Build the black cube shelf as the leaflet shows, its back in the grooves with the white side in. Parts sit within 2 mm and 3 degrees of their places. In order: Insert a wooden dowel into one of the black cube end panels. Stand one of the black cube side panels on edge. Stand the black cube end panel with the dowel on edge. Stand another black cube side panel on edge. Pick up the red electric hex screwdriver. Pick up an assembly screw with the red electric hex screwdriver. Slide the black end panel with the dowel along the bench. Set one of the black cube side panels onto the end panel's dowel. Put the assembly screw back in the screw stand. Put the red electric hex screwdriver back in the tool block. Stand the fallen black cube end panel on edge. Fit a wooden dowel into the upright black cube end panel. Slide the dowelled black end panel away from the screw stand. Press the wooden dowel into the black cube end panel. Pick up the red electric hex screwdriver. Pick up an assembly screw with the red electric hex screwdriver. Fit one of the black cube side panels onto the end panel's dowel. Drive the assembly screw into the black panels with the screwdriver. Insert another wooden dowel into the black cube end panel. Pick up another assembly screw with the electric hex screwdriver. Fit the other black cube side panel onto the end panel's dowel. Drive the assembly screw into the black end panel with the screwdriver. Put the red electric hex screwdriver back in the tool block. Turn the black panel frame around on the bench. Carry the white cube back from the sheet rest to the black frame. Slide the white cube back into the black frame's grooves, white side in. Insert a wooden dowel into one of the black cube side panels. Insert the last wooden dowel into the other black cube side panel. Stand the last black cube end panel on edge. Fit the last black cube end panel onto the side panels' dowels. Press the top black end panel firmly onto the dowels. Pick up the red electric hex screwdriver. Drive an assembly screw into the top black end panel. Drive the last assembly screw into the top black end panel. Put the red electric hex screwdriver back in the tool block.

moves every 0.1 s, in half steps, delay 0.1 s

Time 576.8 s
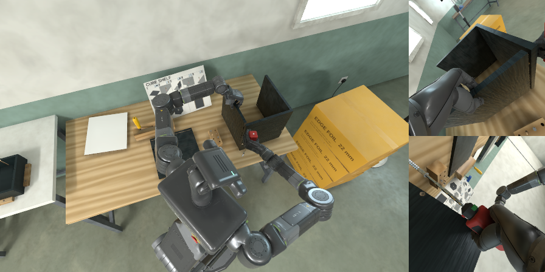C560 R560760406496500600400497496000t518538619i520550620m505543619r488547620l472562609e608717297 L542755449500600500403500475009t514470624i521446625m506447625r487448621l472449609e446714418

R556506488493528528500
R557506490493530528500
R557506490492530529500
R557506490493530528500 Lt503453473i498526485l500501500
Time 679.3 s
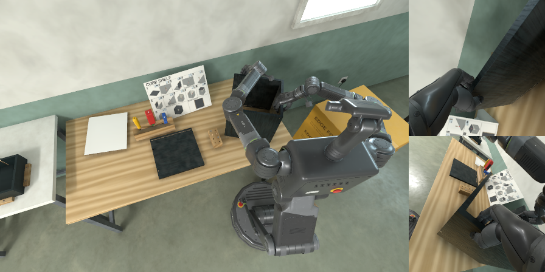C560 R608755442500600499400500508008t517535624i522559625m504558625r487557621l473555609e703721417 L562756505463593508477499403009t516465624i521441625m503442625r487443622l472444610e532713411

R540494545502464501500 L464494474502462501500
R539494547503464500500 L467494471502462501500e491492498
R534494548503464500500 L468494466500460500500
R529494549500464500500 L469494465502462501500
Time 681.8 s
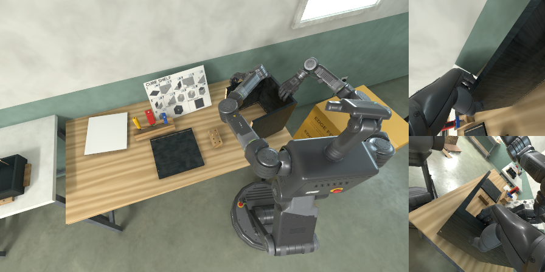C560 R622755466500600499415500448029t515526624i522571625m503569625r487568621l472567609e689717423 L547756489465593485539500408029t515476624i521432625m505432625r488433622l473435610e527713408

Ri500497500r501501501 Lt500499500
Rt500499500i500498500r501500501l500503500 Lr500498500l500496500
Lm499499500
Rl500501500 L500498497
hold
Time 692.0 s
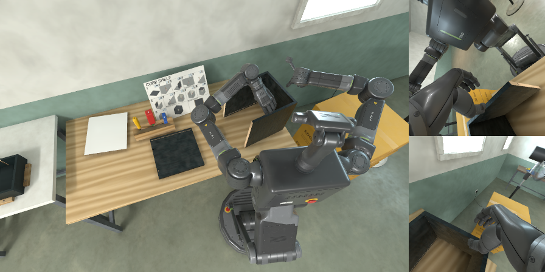C560 R619724465481593532585500552043t515518624i521576625m504576625r488577622l472579609e681678406 L575726423535592515460500592044t515482624i522424625m504424625r487424622l473422610e498710398

hold
hold
hold
hold
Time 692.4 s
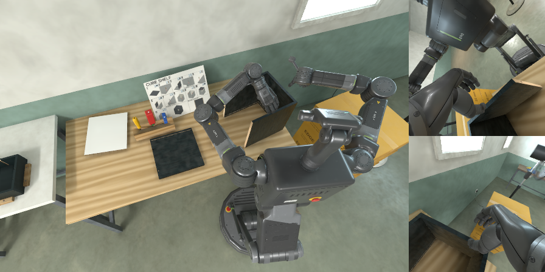C560 R621725466480593532585500552043t515518624i521576625m504576625r488577622l472579609e681678406 L577726424534593515460500592044t515482624i522424625m504424625r487424622l473422610e498710398

hold
hold
hold
hold
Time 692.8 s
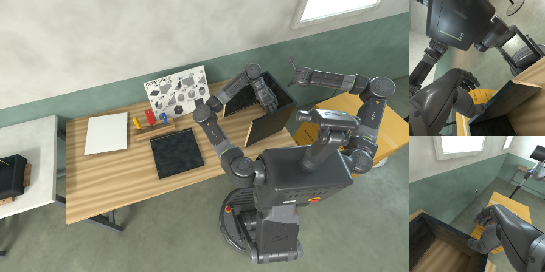C560 R621725465480593532585500552043t515518624i521576625m504576625r488577622l472579609e681678406 L576726424535593515460500592044t515482624i522424625m504424625r487424622l473422610e498710398

R498510496 L498510496
R500524497 L500526497
R501544498 L501544498
R503554500 L503552500
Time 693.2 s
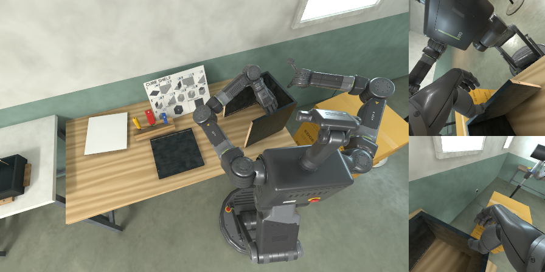C560 R621728465480593532585500552043t515518624i521576625m504576625r488577622l472579609e681679406 L577729424535593515460500592044t515482624i522424625m504424625r487424622l473422610e498712398

R503550500 L501548498
R503538497 L501536498
R501518496 L500518497
hold
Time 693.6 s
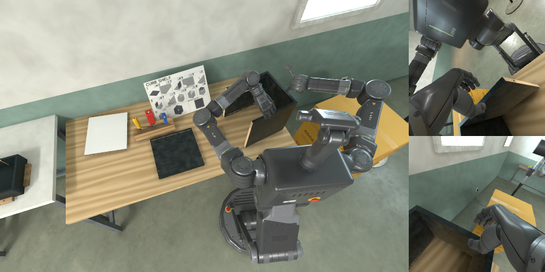C560 R622737466480593532585500552043t515518624i521576625m504576625r488577622l472579609e681684408 L577738424535593515460500592044t515482624i522424625m504424625r487424622l473422610e498717396

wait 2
R498498499
R497498500
R497498500
hold
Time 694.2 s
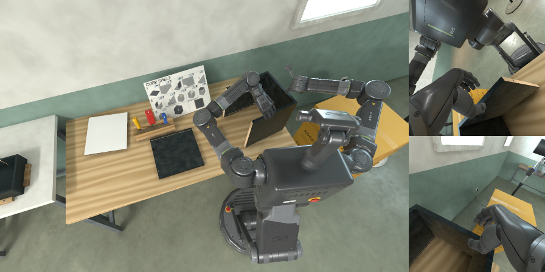C560 R621737466480593532585500552043t515518624i521576625m504576625r488577622l472579609e681684408 L577738424535593515460500592044t515482624i522424625m504424625r487424622l473422610e498717396

hold
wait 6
R500510497t500502500r500497500l500497500 L498512499t500499500i499501500r500503500l500502500
R500526497t501509499i500496500m500498500e497508503 L498526499500502500500t501491499i499505499m500502499
R501544496t500502500i500498500l500499500e496514505 L498544499t500498500i500502500m500502500l499500500
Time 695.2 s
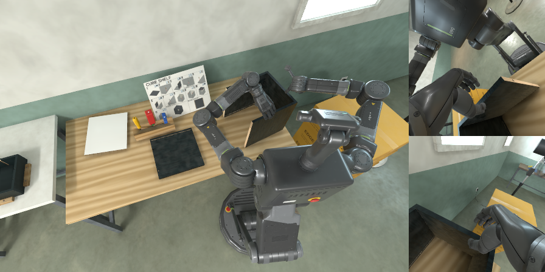C560 R621738466480593532585500552042t515519624i521576625m504576625r488575622l472577609e681685408 L577739424535593515460500592043t515482624i521424625m504424625r488425622l473423610e498718396

R500552497t500506499i500497500m500498499l500499500 L498554499t501493500i500504500m500502500l499501500
R500558497t500497500i500499500m500498500 L498558499t501485497i500509499m501505499e495524491
R500554497 L500554497t500499500i500501500m500501500
R500544497i500501500 L500542497t499507501i500497500
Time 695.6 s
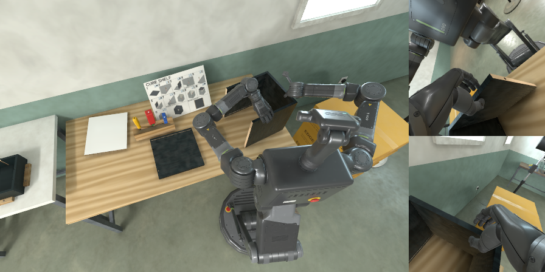C560 R622749466480593532585500552035t515523624i521572625m504574625r488574622l472576609e681688409 L577750424535593515461500592024t516469622i521432625m504429624r488427622l472424610e497723395

R500532497 L500532497m500498501
R500516497 L498518499
R500506497
hold
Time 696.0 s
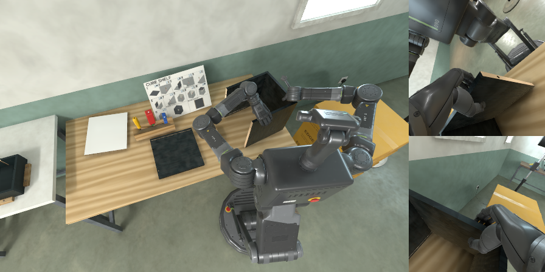C560 R622755466480593532585500552038t515520624i521573625m504573625r488574622l472576609e680692410 L577756424535593515461500592037t515479624i521428625m504427625r488427622l472424610e497726394

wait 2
Rt500504500i500496500m500495500r500494500l500495500 Lt500495500i500504500m500505500r500506500l500504500
hold
Ri500496500m500495500r500494500l500495500 Lt500495500i500504500m500505500r500506500l500504500
Rt500503500i500496500m500495500r500494500l500495500 Lt500496500i500504500m500505500r500506500l500505500
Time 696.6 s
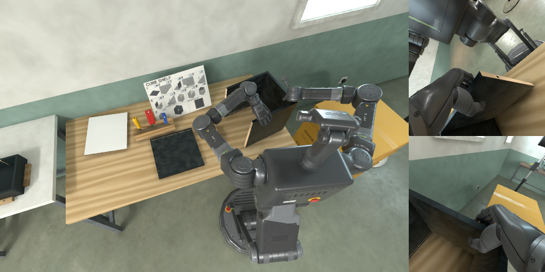C560 R622755466480593532585500552034t515522624i521571625m504570625r488570622l472573609e680692410 L577756424535593515461500592032t515477624i521430625m504430625r488430622l472426610e497726394

Ri500496500m500495500r500494500l500495500 Lt500496500m500505500r500506500l500505500
Rt500503500i500496500m500495500r500494500l500494500 Lt500496500i500504500m500505500r500506500l500506500
Rt500503500i500496500m500495500r500494500l500494500 L500498497t500496500i500504500m500505500r500506500l500506500
Rt500503500i500496500m500495500r500494500l500494500 Lt500496500i500504500m500505500r500506500l500506500
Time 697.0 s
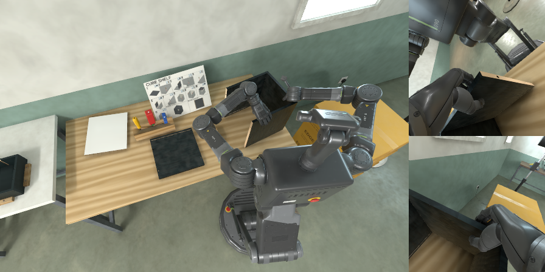C560 R622755466480593532585500552024t515526624i521566625m504564625r488563622l472566609e680692410 L577756424535593515461500592021t515471624i521434625m504436625r488438622l472432610e497726394

Rt500503500i500496500m500495500r500494499l500494500 Lt500496500i500504500m500505500r500504500l500506500
Rt500504500i500496500m500499499r500499499l500494500 Lt500496500i500504500m500501500r500500499l500506500
Rt500504500i500496500m500500499l500494500 Lt500501500i500504500l500506500
Rt499504500i500495500l500495500 Lt501492498i500503499m500504499r500503499l500503499
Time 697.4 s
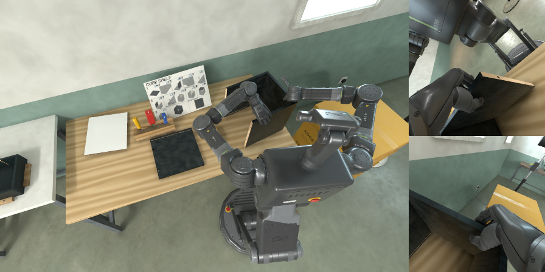C560 R622755466480593532585500552016t516529624i521561625m504559626r488557622l472559609e680692410 L577756424535593515461500592013t515468625i521439625m504441626r487442623l472440610e497726394

Rt499502500i499500500l500498500 Lt503473489i499512495m500509496r501504499
Rt501517494i499491496m500496498r500498499l501501499 Lt505458477i499521490m501513493r501506498l501501499
Rt504534484i499482492m501491496r500496499 Lt506455473i499523489m501514493r501507497l501503499
Rt507544474i499475488m501487494r501494498 Li499524489m501515493
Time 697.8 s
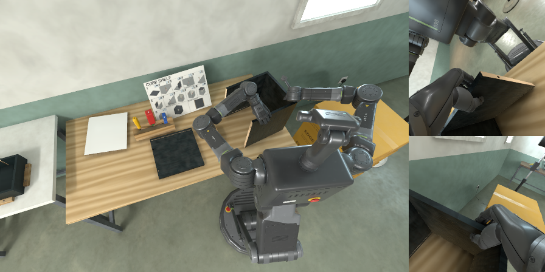C560 R622755466480593532585500552010t515534624i521559625m504559624r488558621l472556609e680692410 L577756424535593515461500592009t516465624i521441625m505442625r488442622l472443609e497726394

R500496497501500498500t506542475l500497499
Rt506542475i498474488r501494498
Rm500487494
Ri499474487l501497499
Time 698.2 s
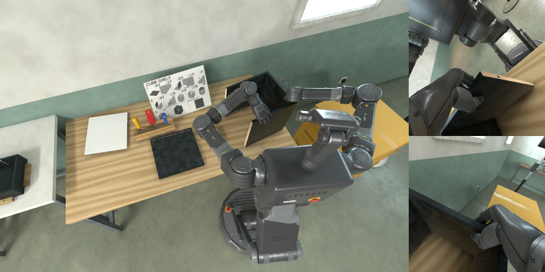C560 R622755465481593532585499553008t516535623i522558625m504558624r488557621l472555609e680692410 L577756424535593515461500592009t516465624i521441625m506442625r488443622l472444609e497726394

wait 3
R501496498
hold
hold
R502494507500494500500 L511498496500490500500
R501494518500486500500 L524496496500482500500
R499492533500476500500 L541496494498472499500
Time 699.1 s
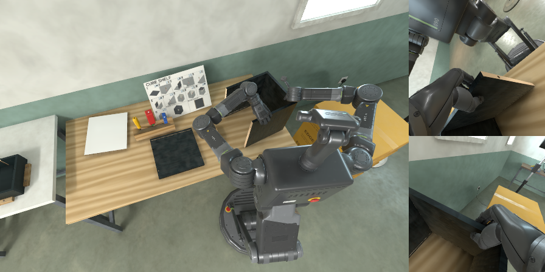C560 R622755466480593532583499555008t515535623i520558625m504557624r488556621l472554609e681692410 L578756424534593516458499591009t516465624i521442625m506442625r488443622l472444609e497726394

R495492545500468503500 L552494493498468499500
R488492550500464503500e509498495 L558494492498464499500
R485492547502462501500r500494497e505496497 L558494495500462500500
R483492543500462500500 L555494498500462497500
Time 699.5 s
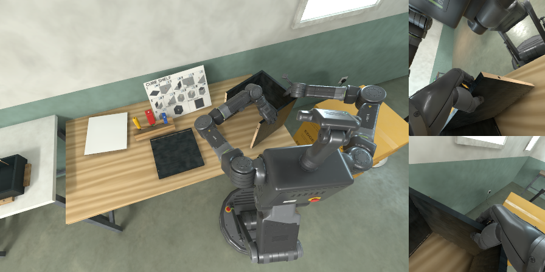C560 R622755473475593527573500569008t515535623i520558625m504558624r488556621l472554609e684693408 L586756424530593521443500582009t516466624i521442625m506442625r488443621l473444609e499727394

R479492542502462501500 L554494500500462497500
R475492541502464501500 L553494504500462497500e520496511
R473492540502464501500 L553494507501462498500e523490513
R469492539500464500500 L552494511501462498500
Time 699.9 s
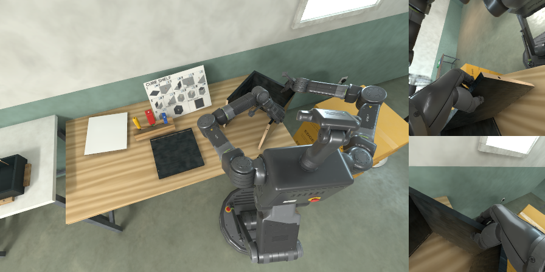C560 R619755482469593520554499584008t515535623i520558625m504558624r487556621l472554609e684693408 L596756425524593528425500566009t516466624i521442625m506442625r488443621l473444609e502727396

R465492536500464500500 L550494515500462497500
R461492533500462500500 L549494516500462497500
R459492531500462500500 L546494519500460497500
R457492527499464502500 L544494522501462498500
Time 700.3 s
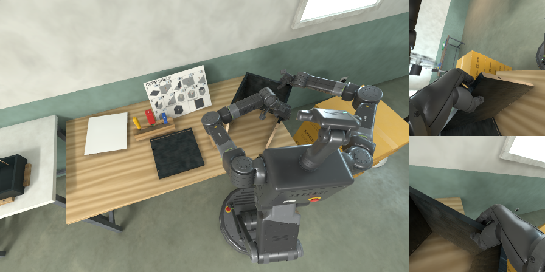C560 R613755490465593511528500596008t515535623i520559625m504558624r487556621l472554608e682694409 L606756429515593533410499543009t516466624i521442625m506442625r488443621l473444609e507725398

R456492526500464503500i500474487l501499500 L544494525501462498500
R453492524502464501500e461508517 L541494528501462498500e528496510
R451492519502464501500 L537494530500460497500e538490513
R448492517500464500500 L533494532501462498500i499522489m499514493r501507497l502502500
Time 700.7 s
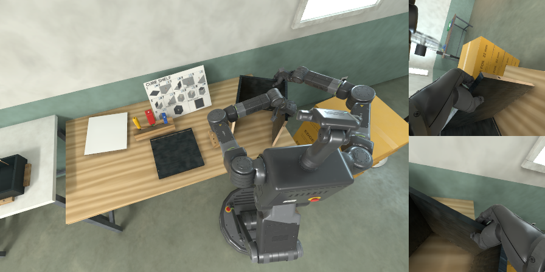C560 R606755496463593502505500600008t515535623i520558625m504558624r487556621l472554609e676696412 L613756435507593536402499520009t516466624i521442625m506442625r488443621l473444609e514724401

R446492516500462500500 L532494534501462498500
R444492512500462500500 L530494537501462498500
R447492506500464500500 L525494536501462498500
R449492500499468502500 L520494532501466498500
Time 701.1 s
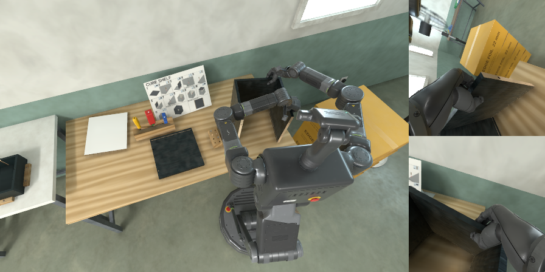C560 R597755499464593493480500598008t515535623i520559625m504558624r487556621l472554609e668701415 L619756442498593537400499496009t515466624i520442625m504442625r488443621l473444610e522722403

R456492498499472502500 L516494528503470497500
R464492497499478502500t506542475l500499500 L511494522501478498500m501513493l500503499
R473492496500484500500 L507494516501482498500
R481492495
